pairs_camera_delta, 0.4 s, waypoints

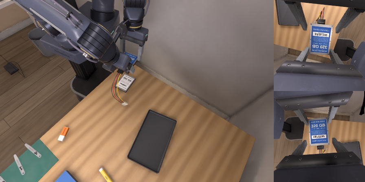R -61 -99 614, 20 13 97, 89 39 -24, 88. L -24 -157 652, -8 64 76, -89 -40 24, 69. Camera 690, 0 -52 -86

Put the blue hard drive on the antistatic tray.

R: position x=+0 y=-2 z=+2 rotation rx=+3.4 ry=+1.5 rz=-0.9 grip=-34 | L: position x=+0 y=+0 z=+0 rotation rx=-0.1 ry=+0.0 rz=+0.0 grip=-15
